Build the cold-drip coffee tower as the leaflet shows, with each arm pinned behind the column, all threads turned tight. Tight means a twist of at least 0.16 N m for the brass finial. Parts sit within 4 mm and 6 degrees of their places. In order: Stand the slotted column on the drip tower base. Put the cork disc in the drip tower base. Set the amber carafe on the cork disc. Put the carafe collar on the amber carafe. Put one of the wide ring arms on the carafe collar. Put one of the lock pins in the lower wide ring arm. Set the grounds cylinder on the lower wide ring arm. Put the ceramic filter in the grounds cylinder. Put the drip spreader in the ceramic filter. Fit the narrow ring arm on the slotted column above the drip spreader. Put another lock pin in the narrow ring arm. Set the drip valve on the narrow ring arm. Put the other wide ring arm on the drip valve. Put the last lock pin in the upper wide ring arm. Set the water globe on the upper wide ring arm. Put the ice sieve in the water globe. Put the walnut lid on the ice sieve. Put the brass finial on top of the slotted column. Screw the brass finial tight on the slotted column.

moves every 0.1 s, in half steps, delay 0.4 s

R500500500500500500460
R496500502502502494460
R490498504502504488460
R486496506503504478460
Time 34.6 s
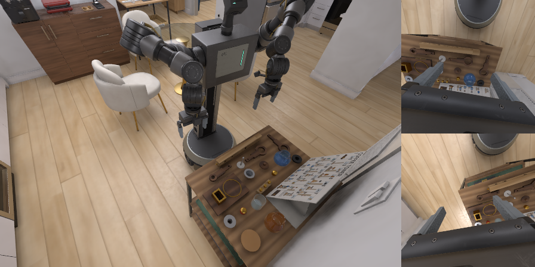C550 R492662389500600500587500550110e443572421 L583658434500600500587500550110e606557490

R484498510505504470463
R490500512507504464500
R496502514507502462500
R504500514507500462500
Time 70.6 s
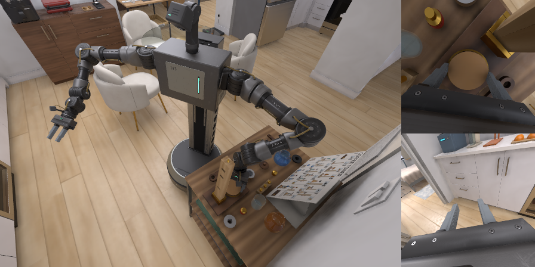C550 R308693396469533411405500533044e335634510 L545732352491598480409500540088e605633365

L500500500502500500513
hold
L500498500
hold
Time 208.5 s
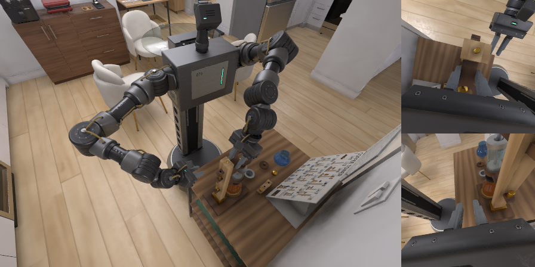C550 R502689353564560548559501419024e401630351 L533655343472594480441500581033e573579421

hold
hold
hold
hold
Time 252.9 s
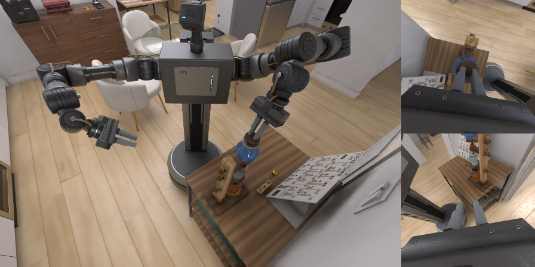C550 R437646361580560508509501400024e350610415 L546625353469592478441500581015e613570411

L498510500
L500508500
L500504500
hold
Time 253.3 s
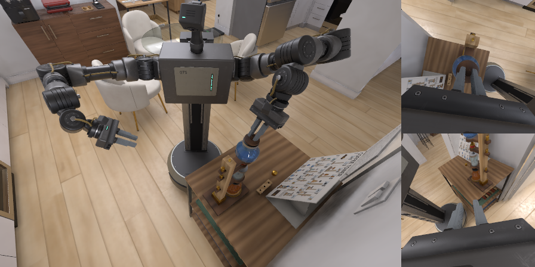C550 R437646361580560508509501400024e350610415 L546626353469592478441500581015e614571411

hold
L500498500498500500513
hold
hold
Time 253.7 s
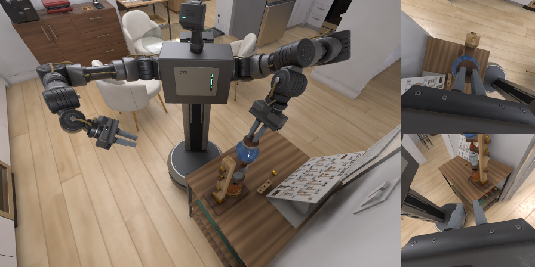C550 R437646361580560508509501400024e350610415 L546628353469592478441500581015e614572410

hold
hold
hold
hold
L508478506
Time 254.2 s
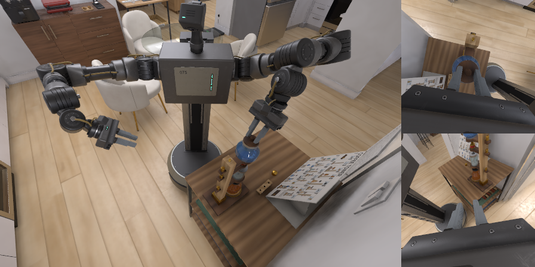C550 R437646361580560508509501400024e350610415 L546628353469592477441501581028e614572411

L518460513502500500521
L537460531502506498500
L555484544504512496500e529486549
L569530544506512492500e537498547
L573568536508508488500e537516529
L571592530510504486500e538534511
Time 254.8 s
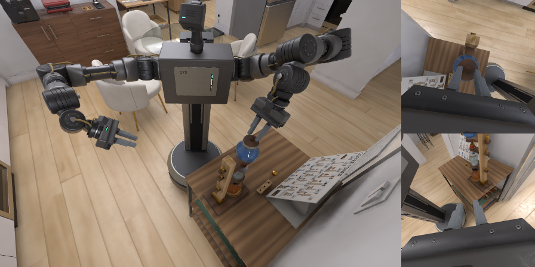C550 R437646361580560508509501400024e350610415 L547626353469592477441501581028e615571412

L571594526510504486500e536538505
L571594528510504486500e534538505
L571592530510504486500
L567594528508502486500
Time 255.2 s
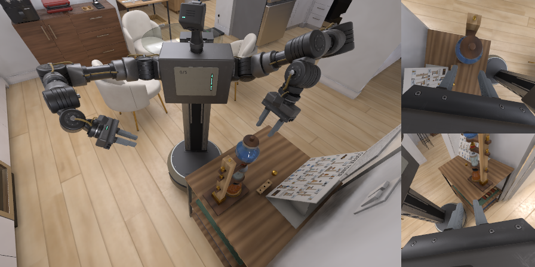C550 R437646361580560508509500400024e350611415 L560628362472594482447500585049e621571421

L565596524508502486500
L563600522506502488500
L561602520506502490500
L557602518506502490500
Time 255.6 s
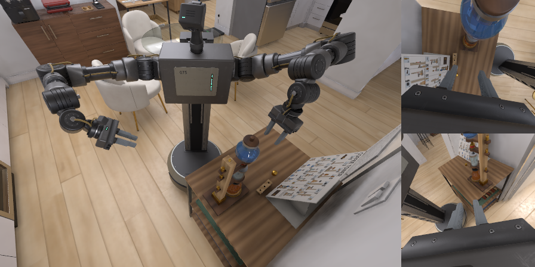C550 R437646361580560508509501400024e350610415 L575648368481598490450500586049e629579422

L552604514506502490500
L548606513504500492500
L544608509502500494500
L540608507502500494500
